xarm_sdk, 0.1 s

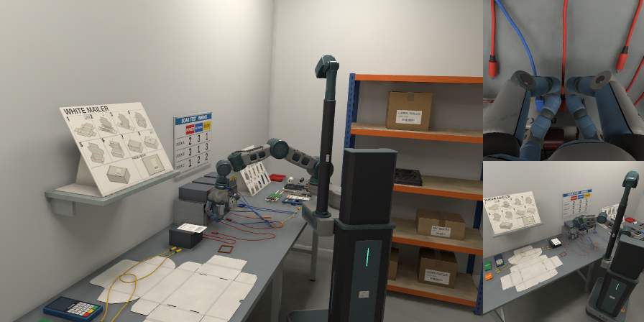R 160 632 49, 6 11 -99, -26 96 9, 18, tips 0 -19 157, 19 0 157, 0 18 157, -18 0 157. Base. Camera -1760 816 731, 97 -15 -20, -15 -99 3
arm.set_servo_cartesian([160.5, 632.4, 48.6, 174.8, 4.9, -165.2])
arm.set_gripper_position(96)
arm.move_thumb(0.0, -18.6, 157.2)
arm.move_index(18.5, 0.0, 157.3)
arm.move_middle(0.0, 18.4, 157.2)
arm.move_ring(-18.3, 0.0, 157.4)
base.move(0.0, 0.0, 0.0)

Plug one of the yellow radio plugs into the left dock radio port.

arm.set_servo_cartesian([159.1, 629.7, 52.3, 174.8, 4.9, -165.1])
arm.set_gripper_position(100)
arm.move_thumb(0.0, -18.5, 157.2)
arm.move_index(18.6, 0.0, 157.7)
arm.move_middle(0.0, 18.8, 157.0)
arm.move_ring(-18.7, 0.0, 157.6)
